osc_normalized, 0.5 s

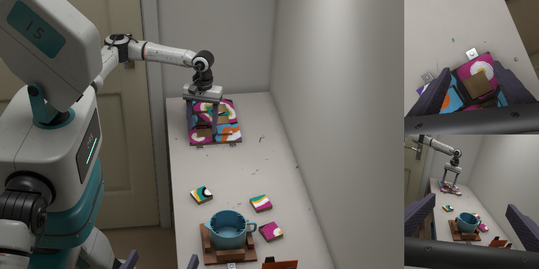R 372 -305 309, 21 97 -7, 96 -19 21, 128. L 394 464 72, -2 -9 -100, -98 18 0, 76. Base. Camera 514 -994 1192, -6 78 -62, 100 7 -1

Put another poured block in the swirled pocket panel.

[0.000, 0.000, 0.000, 0.000, 0.000, 0.000, -1.00, 0.050, -0.758, -0.013, -0.009, 0.003, -0.546, -0.19, 0.000, 0.000, 0.000]
